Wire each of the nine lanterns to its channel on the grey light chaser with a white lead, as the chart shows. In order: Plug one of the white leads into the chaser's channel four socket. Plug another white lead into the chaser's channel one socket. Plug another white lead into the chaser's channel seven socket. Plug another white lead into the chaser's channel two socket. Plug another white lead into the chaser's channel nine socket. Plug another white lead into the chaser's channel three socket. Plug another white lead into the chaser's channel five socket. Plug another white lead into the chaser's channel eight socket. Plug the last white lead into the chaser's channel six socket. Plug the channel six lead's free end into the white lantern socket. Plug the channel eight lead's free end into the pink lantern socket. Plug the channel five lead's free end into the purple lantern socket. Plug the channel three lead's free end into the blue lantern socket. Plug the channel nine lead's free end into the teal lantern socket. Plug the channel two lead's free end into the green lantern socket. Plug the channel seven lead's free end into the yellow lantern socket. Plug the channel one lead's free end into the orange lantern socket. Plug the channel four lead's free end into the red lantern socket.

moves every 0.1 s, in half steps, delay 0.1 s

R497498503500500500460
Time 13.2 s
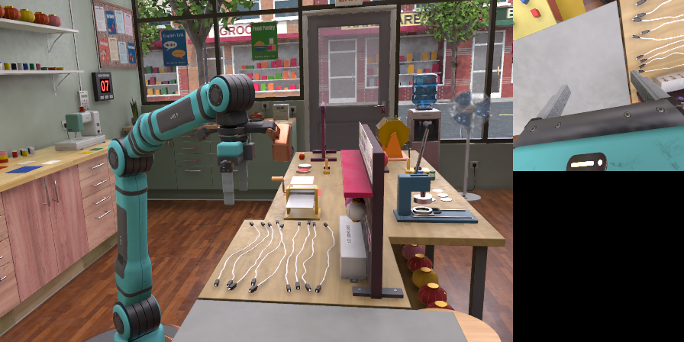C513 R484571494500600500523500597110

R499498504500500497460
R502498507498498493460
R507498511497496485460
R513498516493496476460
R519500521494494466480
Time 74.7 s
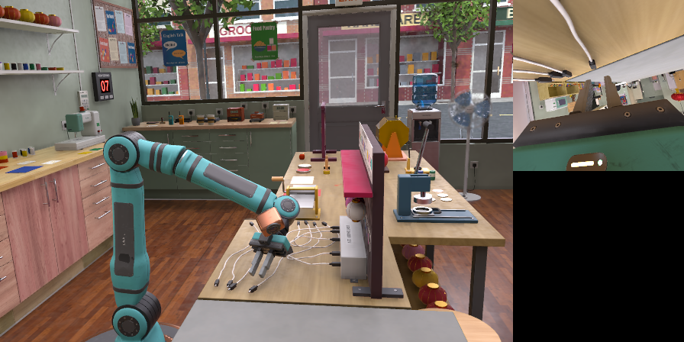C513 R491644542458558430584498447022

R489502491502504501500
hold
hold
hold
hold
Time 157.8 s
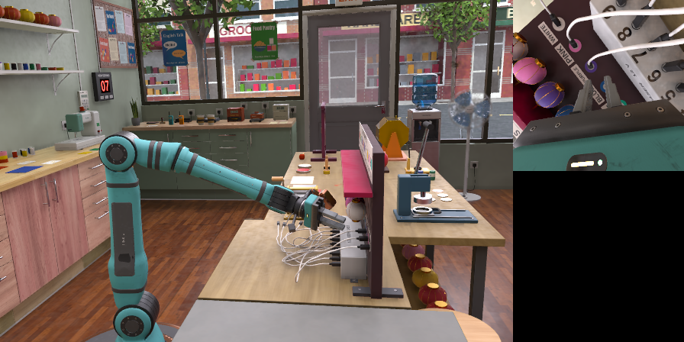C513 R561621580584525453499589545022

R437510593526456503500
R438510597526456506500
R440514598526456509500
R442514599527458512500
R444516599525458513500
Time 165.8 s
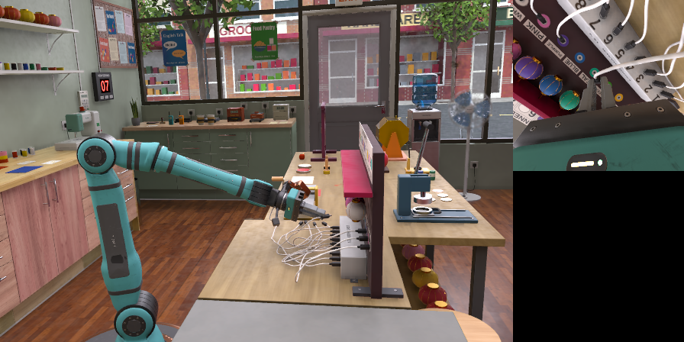C513 R551621601591529469491585552010

R572502428476544501500
R574502439477542502500
R568500452480536502500
R558500467483526502500
R545500480489518501500
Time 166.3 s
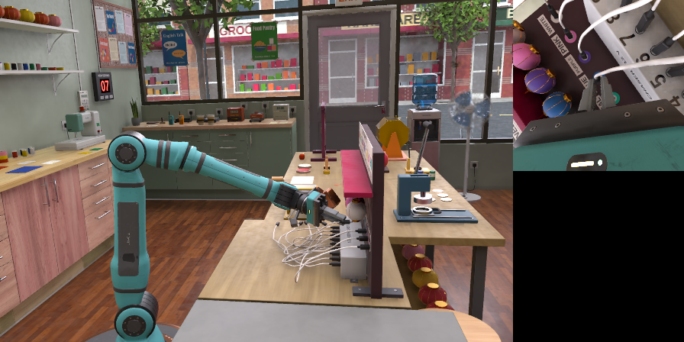C513 R566621586577522440503592539010

R530498489
hold
hold
hold
hold
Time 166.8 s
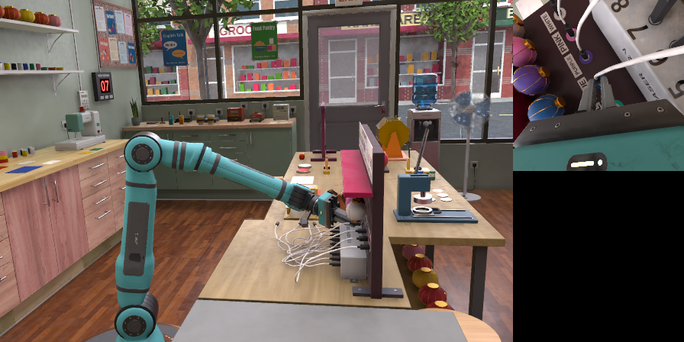C513 R572622584571520433506594534010

hold
R498498499
hold
R501498498
R505498497
R511500496
R518500494
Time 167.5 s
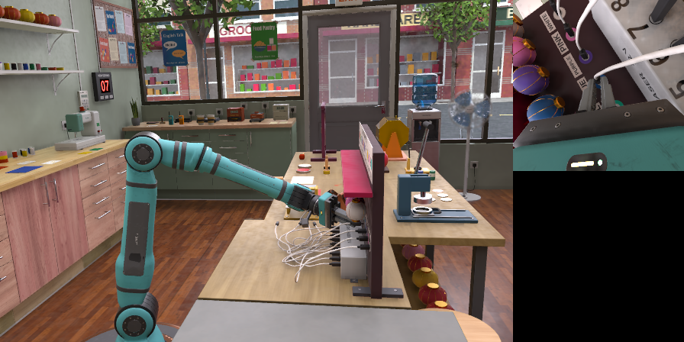C513 R573622584571520433506594534010

R522498495
R526498493
R528498494
R526498493
R522498495
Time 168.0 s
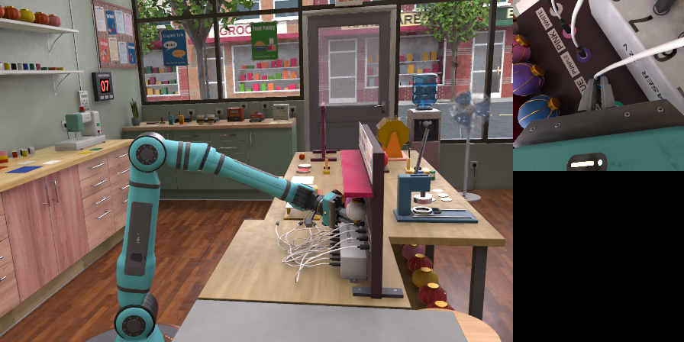C513 R576622583571520432506594534010

hold
hold
R509498495
R500498497
R497498497
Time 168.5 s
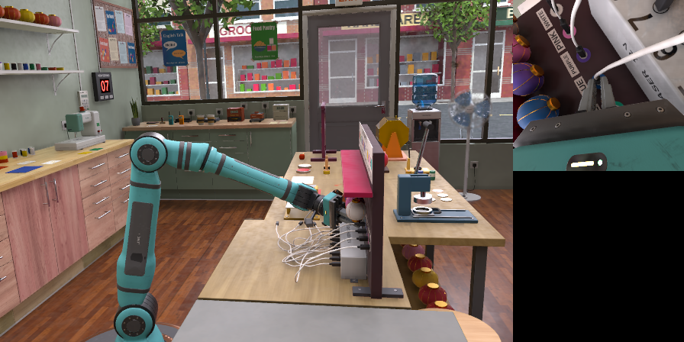C513 R576622583570520432506594534010

hold
hold
hold
R498496499500498500512
hold
hold
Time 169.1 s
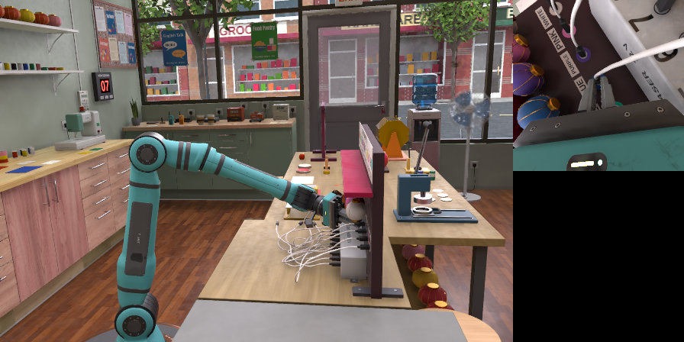C513 R576622583571520433506594534012

hold
hold
R493496502
R487496510501496498500
R476494519504492498500
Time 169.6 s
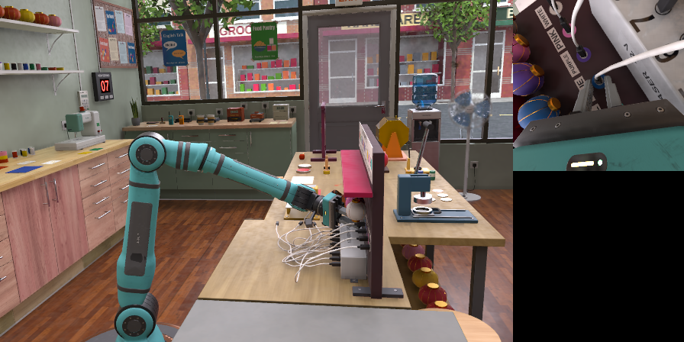C513 R576622583572520433506594534022

R463492529507486498500
R453492539511478499500
R442492548517470498500
R436496556521464497500
R431500565524458499500
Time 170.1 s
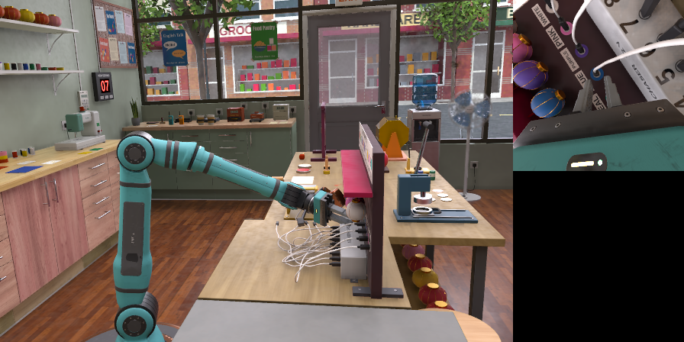C513 R569621589579522442503592539022

R429504571526456500500
R429506577526456503500
R428508581526456503500
R431510583526456506500
R432512586528456507500
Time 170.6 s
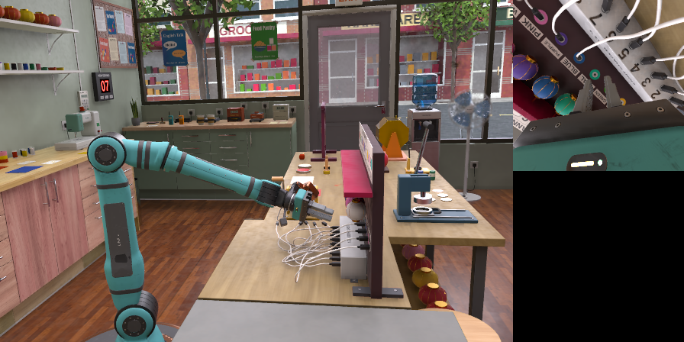C513 R555622604591529472489584553022

R432514586526456509500
R433514588525456510500
R435516586525458513500
R436518587524458515500
R439520587524458518500
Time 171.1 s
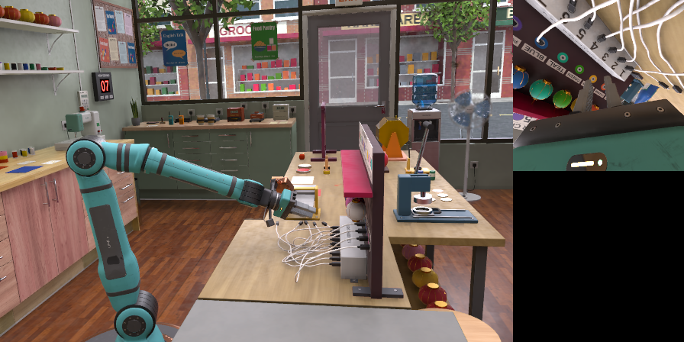C513 R542625621593537505468573561022

R440518588523458519500
R442520587522458521500
R443522588522458523500
R444522586521458525500
R446522585520458527500
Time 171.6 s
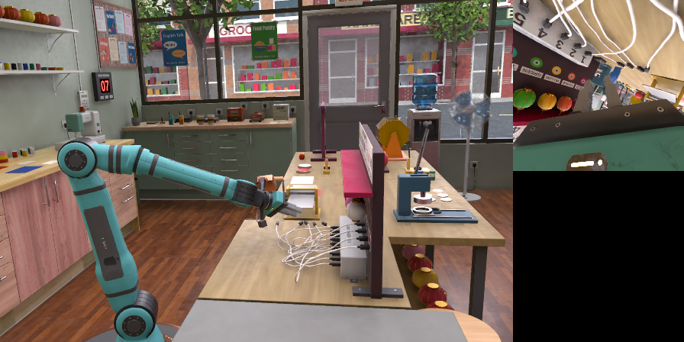C513 R530629639582545537442557558022

R450522583518460528500
R451524582517460530500
R455526580516462531500
R458526579515462533500
R462528578512462533500
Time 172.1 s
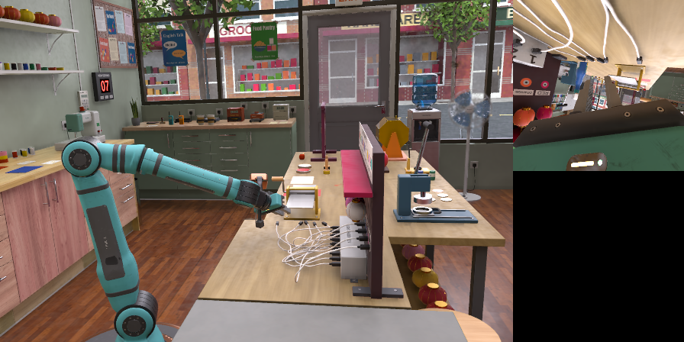C513 R520634655558552562419537545022

R465528575510462535500
R470532571510464535500
R477532566508466535500
R486530558507470532500
R494526552507476526500
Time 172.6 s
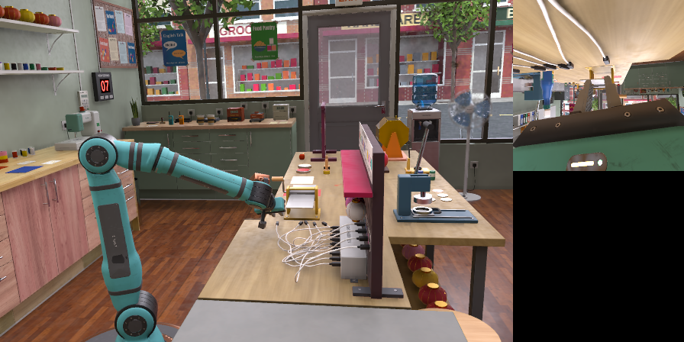C513 R513641670528557577404514525022

R497520542505484519500
R500514531
R500508518501494506500
R500502510
hold
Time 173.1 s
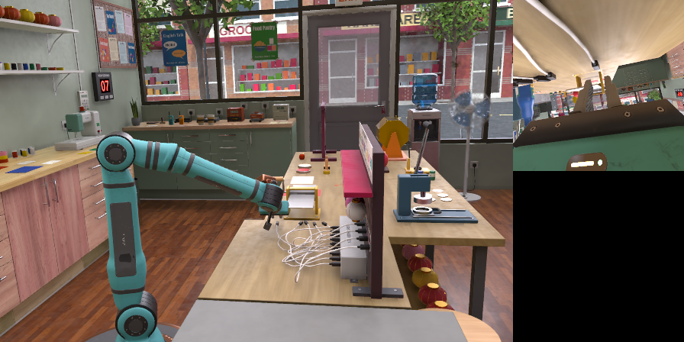C513 R513645678512558581401500514022

hold
hold
hold
R498504499
R498510499
R498522499
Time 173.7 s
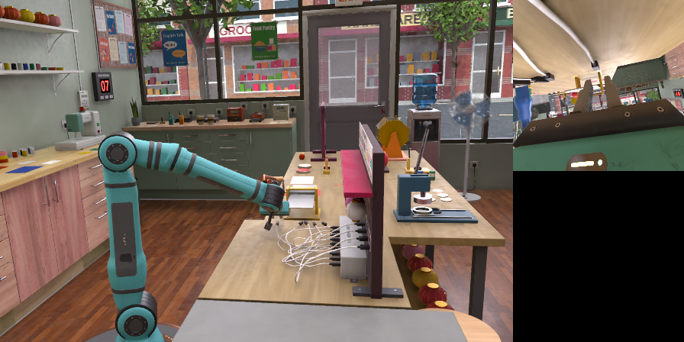C513 R513646679511558581401500513022

R498530499
R497530500501500498500
R497526500
hold
hold
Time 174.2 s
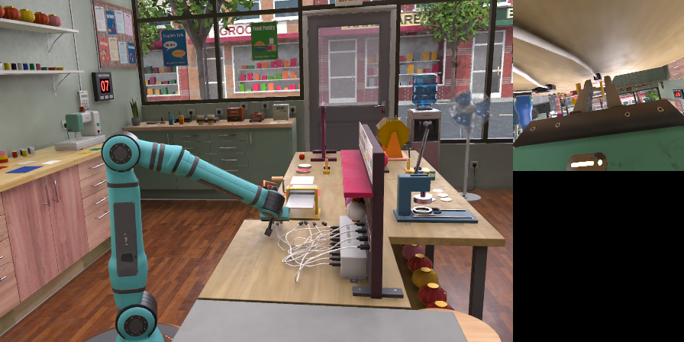C513 R513652679511557581401500513022

hold
R498498499
hold
hold
R498498499500500500478
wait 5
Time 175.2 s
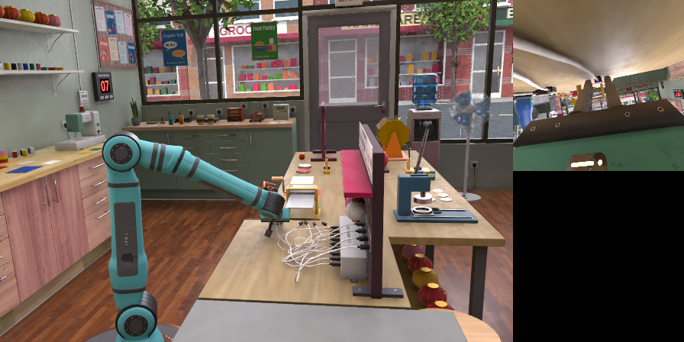C513 R513652679511557581401500513018

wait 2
R498494499
R498490499500500497500
R498480499499502494500
R498468496499506486500
R499456494497510479500
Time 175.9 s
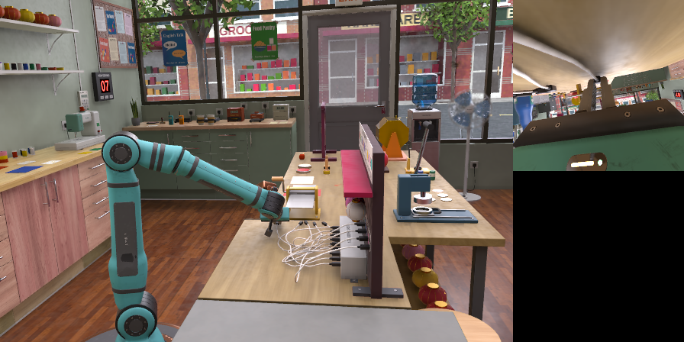C513 R513651679512557581401501513010

R502444488496516471500
R505438481495522465500
R510434472495526462500
R515432463493530461500
R521434452493532461500
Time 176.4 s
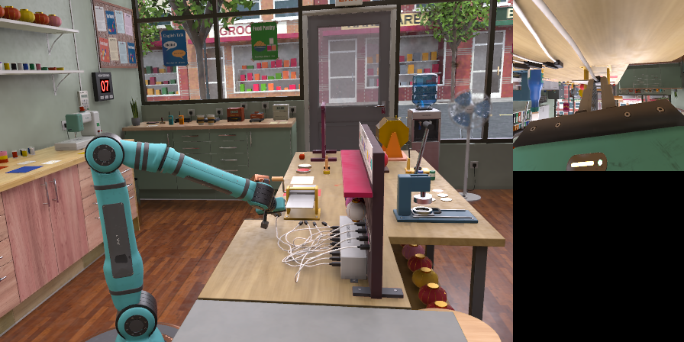C513 R514641677531555577405521524010

R524438442492536462500
R529444433491538464500
R534452427488540467500
R539458421487540469500
R542464418486542470500
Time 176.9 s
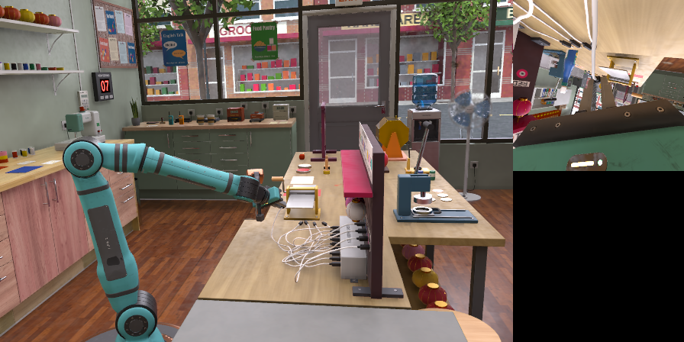C513 R520630665561548563422545543010

R546468413485542474500
R547472412483544476500
R549478409482544478500
R551482407480546481500
R553486407480546483500
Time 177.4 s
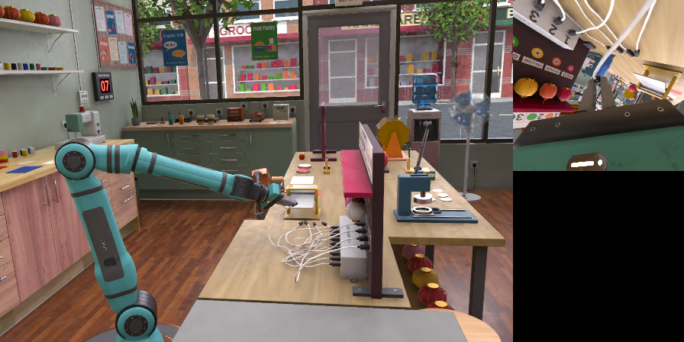C513 R529623648584539537446562556010

R555488408480546486500
R556490409479546488500
R559490409478546489500
R561492410476546491500
R562496411475546492500
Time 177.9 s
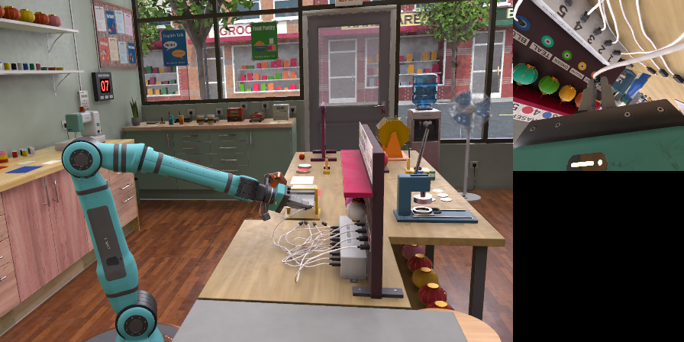C513 R540621630594534504471575559010

R564498416475546495500
R567498418475548495500
R570500421476548498500
R574502426474546500500
R574502432476546501500
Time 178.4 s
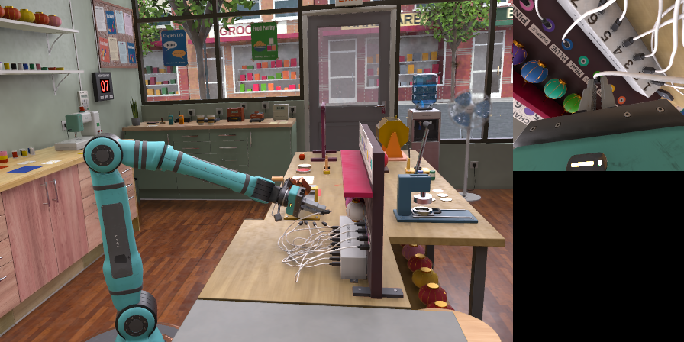C513 R554621613591528469491585552010

R575502440476544501500
R573502452477542502500
R567502462480536502500
R556500473486528501500
R541500482490518500500
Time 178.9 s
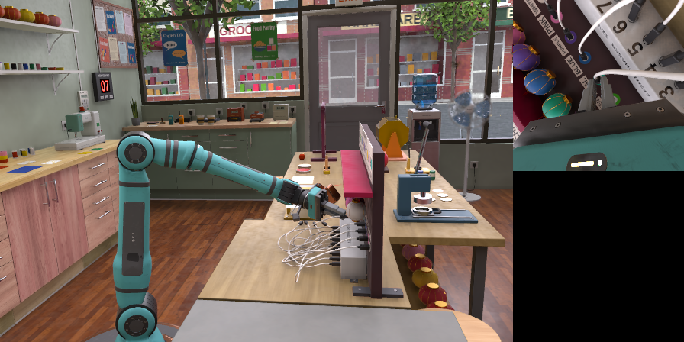C513 R569622601577522440504592538010

R527496489494510501500
R515498494
hold
hold
hold
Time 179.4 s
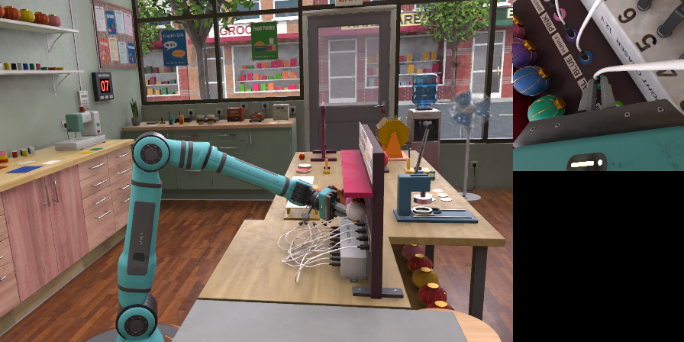C513 R575622599571520433506594534010

hold
hold
R497496497
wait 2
R503496497
R505498497
R514498496
R519498495
R524496493
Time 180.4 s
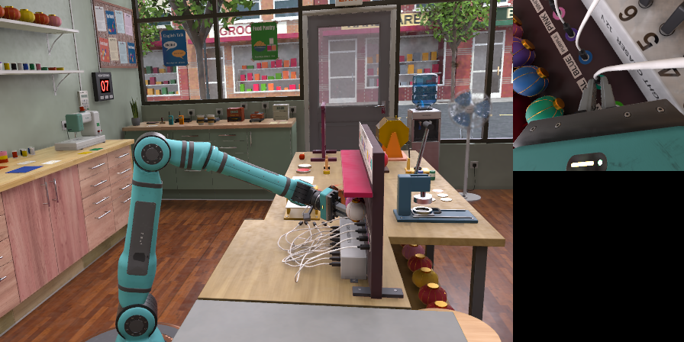C513 R576622599571520433506594534010

R526496493
R528496492498498499500
R526496493
R521496494
hold
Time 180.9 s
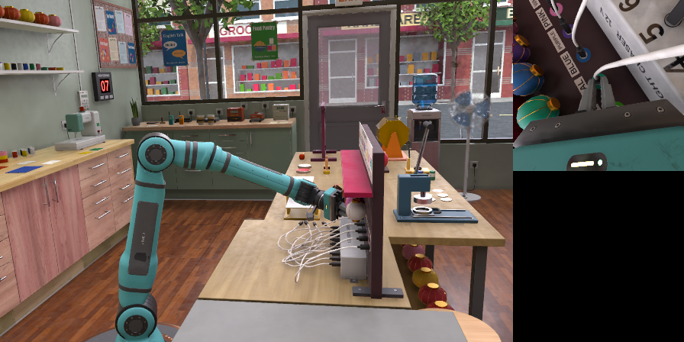C513 R579622599570520432506594534010

hold
R508496494
R498496496
R495496496
R495496496
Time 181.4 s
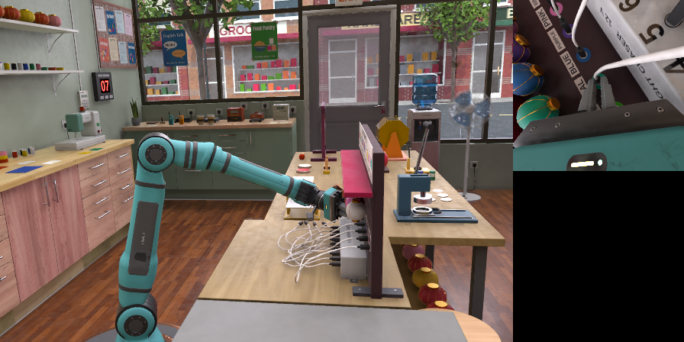C513 R579622599571520432506594533010

hold
hold
R497496497500500500512
hold
R497496497
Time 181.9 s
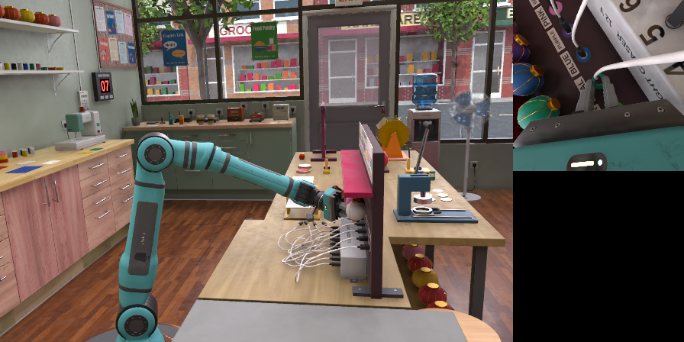C513 R578622599572519433506594533022

hold
hold
R493496502
R489496507501498498500
R480494515504494498500
R472492521507488498500
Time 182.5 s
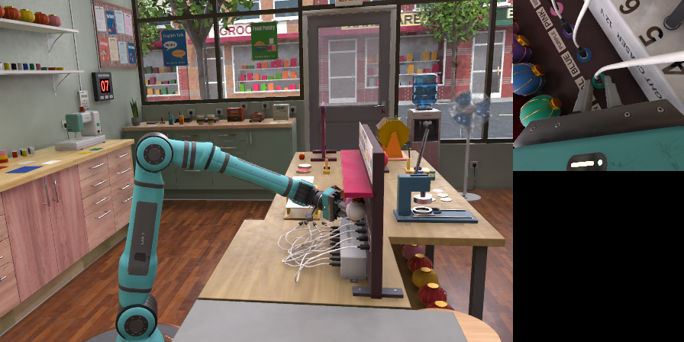C513 R577622599572519433506594534022

R459490531513480497500
R450492539517472496500
R445494548522466495500
R443498554527460496500
R440500560529458496500
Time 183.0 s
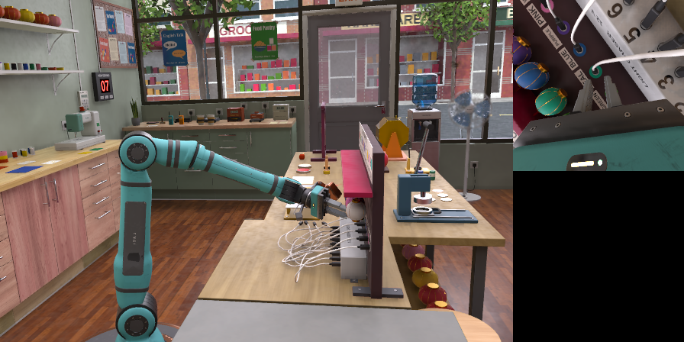C513 R569621607582523448502590543022

R438504566530458499500
R439508571530458501500
R442512574532458503500
R443514575532458505500
R445514576532458508500
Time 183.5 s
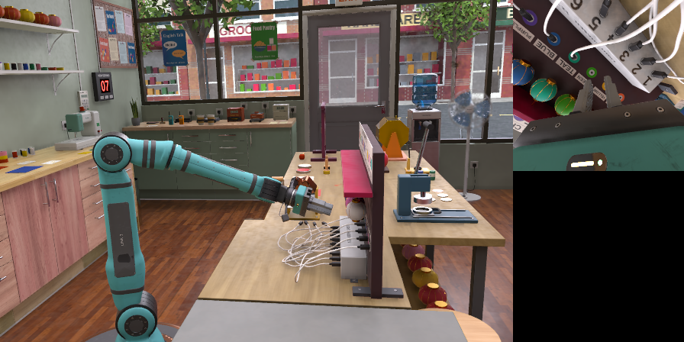C513 R558622620593530479488579560022

R445518579532458511500
R448518579531458513500
R450522580531458515500
R452522580529460519500
R454524581529460521500
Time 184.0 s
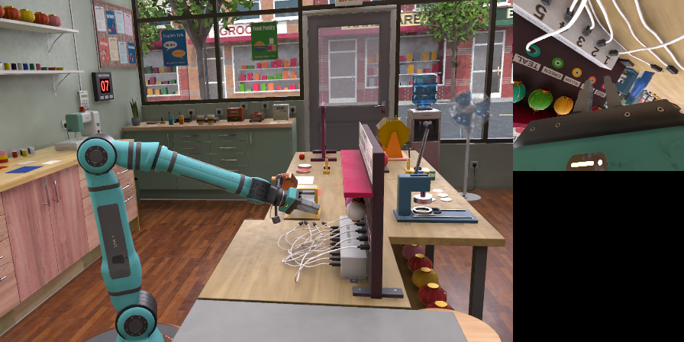C513 R547626636591538513463563568022

R455526583528462523500
R458528582528462526500
R462528580526462529500
R466530579524462530500
R469532578523464532500
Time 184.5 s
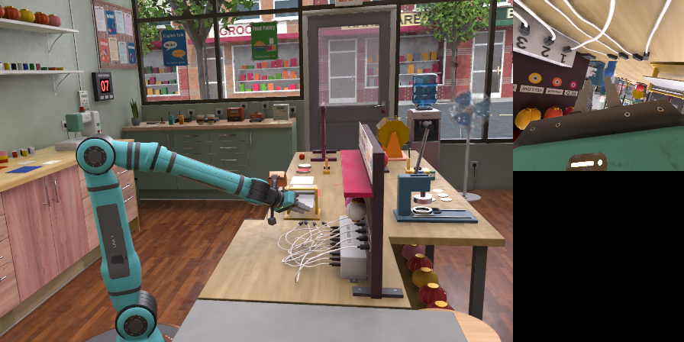C513 R539632653577547544437542565022

R473534576522466533500
R477536575520466535500
R485536568518468535500
R492538563515470535500
R501534555513474531500
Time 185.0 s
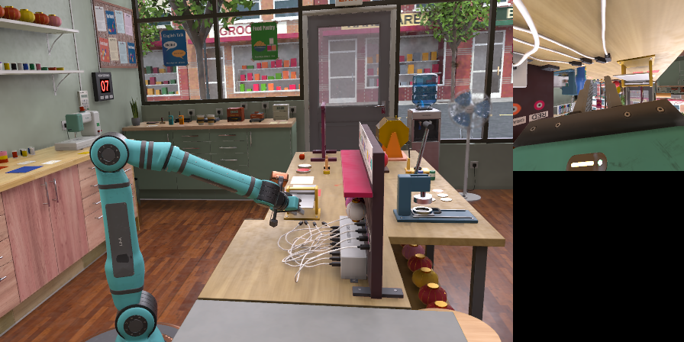C513 R535640668552555566416516553022

R506528546510480526500
R508520535506486518500
R508512525
R506506515
hold
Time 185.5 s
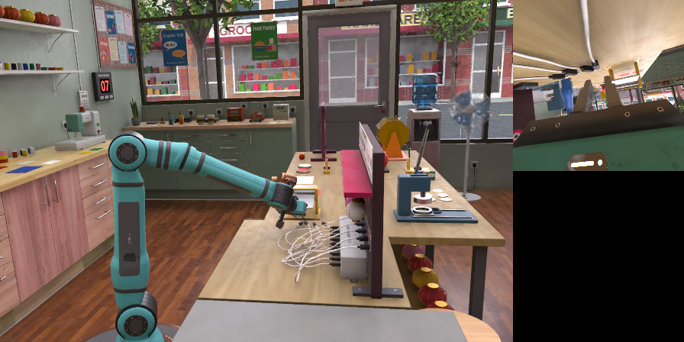C513 R536645676536558574410501543022

R500498503502500501500
hold
hold
hold
R498500499500500500494
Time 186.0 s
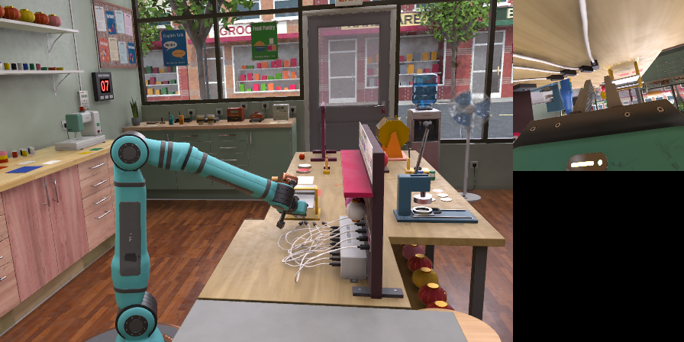C513 R536645677535557574410500543022

R498506499
R498514499
R498520499
R498524499500502500500
R498526499
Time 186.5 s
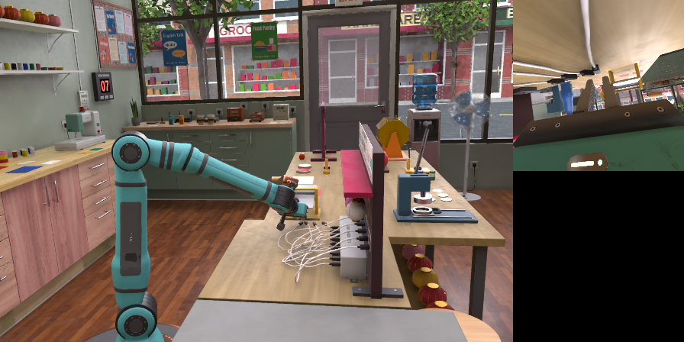C513 R537647677535557574410500543016

R497522500
R497516500
R498508499
hold
hold
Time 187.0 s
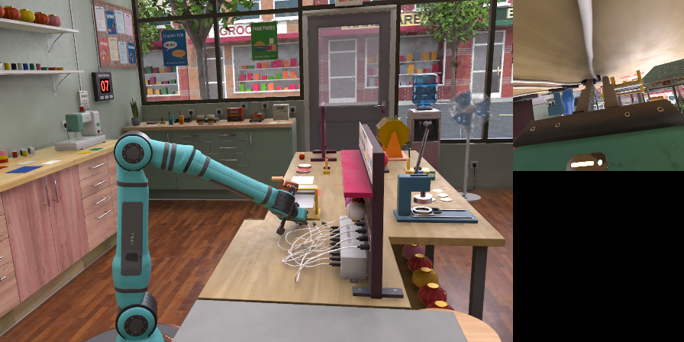C513 R537652677536558574410500544016

hold
R497498497500500500484
hold
hold
hold
R497496500
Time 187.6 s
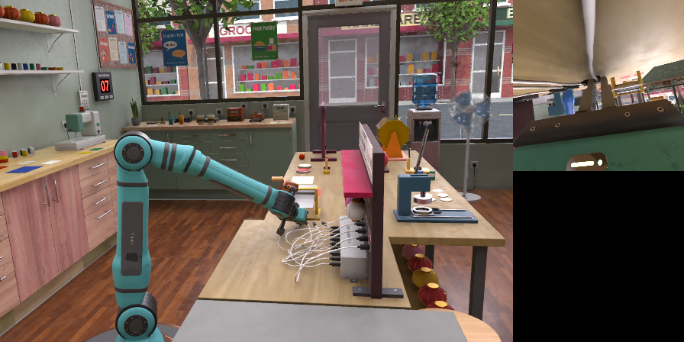C513 R537652677536557574410500544010

R497492500500502497500
R498486499499502494500
R498474496498504490500
R499462494496508483500
R499448489492514475500
R501440483488518467500
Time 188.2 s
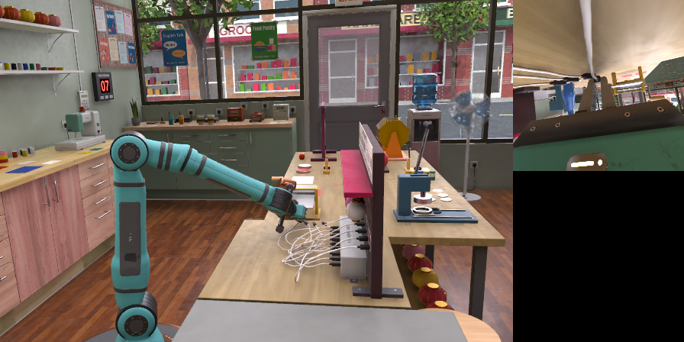C513 R537648676541556572412506546010

R503434471486524463500
R506436461485528462500
R511438449482530462500
R515442440481532464500
R520448431478534467500
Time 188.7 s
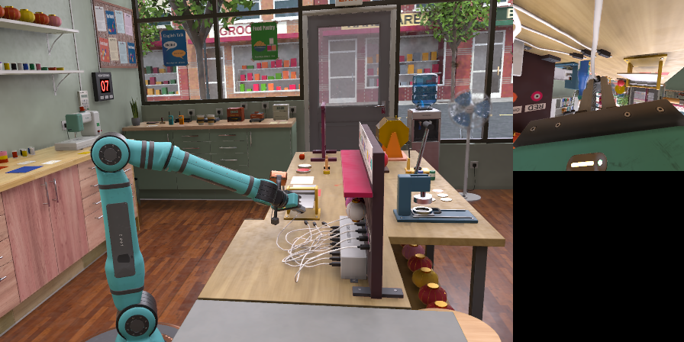C513 R538636670566550557425532558010

R521452427477536468500
R524458421476538473500
R525462419475540474500
R529468418475540477500
R532472417472542480500
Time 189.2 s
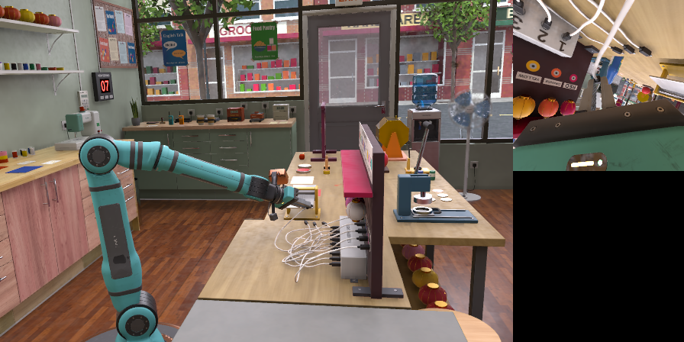C513 R543628655586541530450555567010

R536476416473542483500
R537478417470542486500
R540482419470542489500
R542484421469544490500
R545486423469544493500
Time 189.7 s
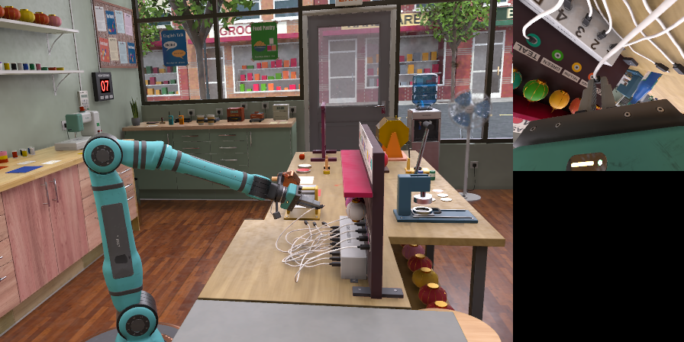C513 R551624638594534497476572565010

R549488424470544496500
R554490428470544499500
R557492433470544499500
R560494440469544500500
R562496447470544501500
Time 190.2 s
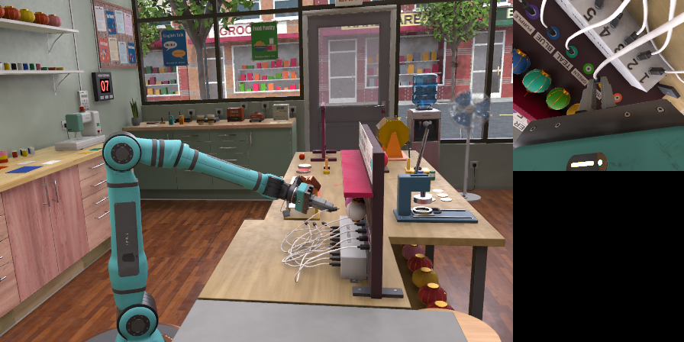C513 R562622624588528463495585552010

R562496456472542503500
R560498464476538504500
R554498475481530505500
R544498482485522503500
R530496489
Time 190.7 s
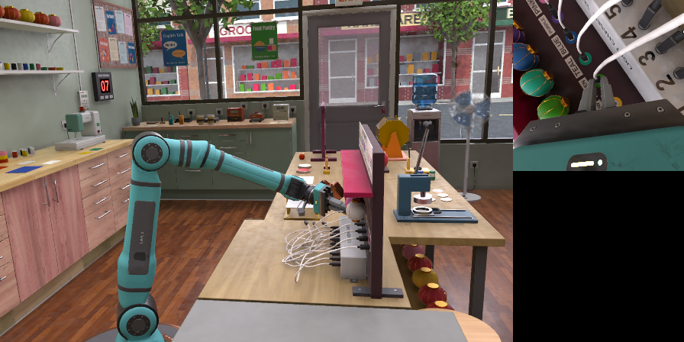C513 R574622616575521437505593537010

R519496492
hold
R503496497500502500500
hold
hold
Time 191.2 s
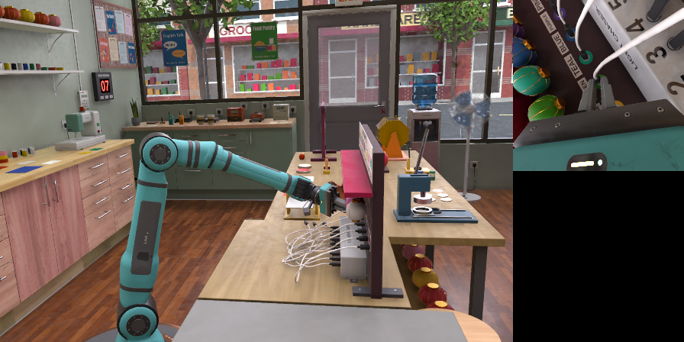C513 R578622615572520433506594534010

hold
R501498498
R506498499
R513498497
R518498497
R522498495
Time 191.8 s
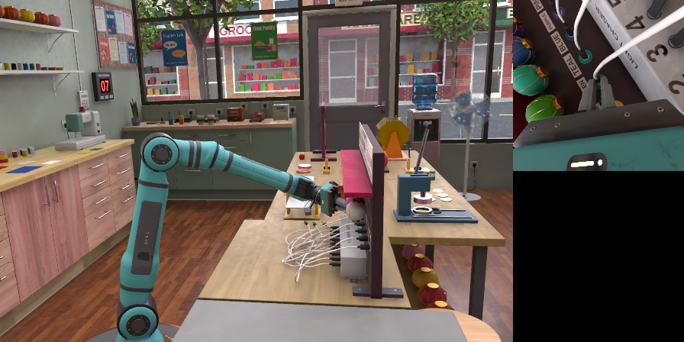C513 R579622615571520433506594534010

R525498495
R528498494
R526498493
hold
hold
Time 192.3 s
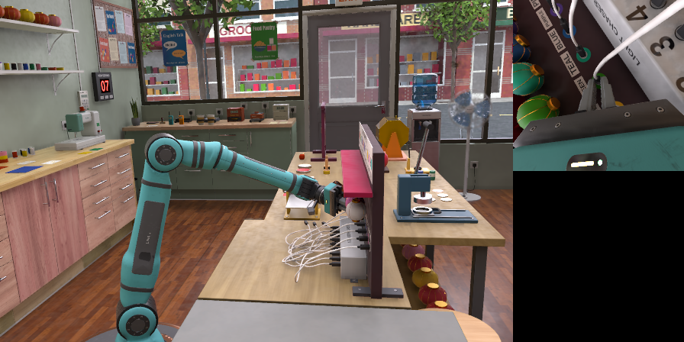C513 R581622615570520431506594534010

hold
R508498496
R498498499
R496498499
hold
hold
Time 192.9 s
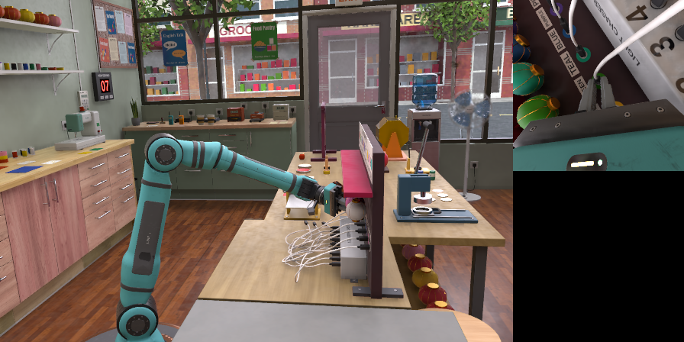C513 R581622615571519432506594533010

hold
R497498497500498500512
hold
hold
hold
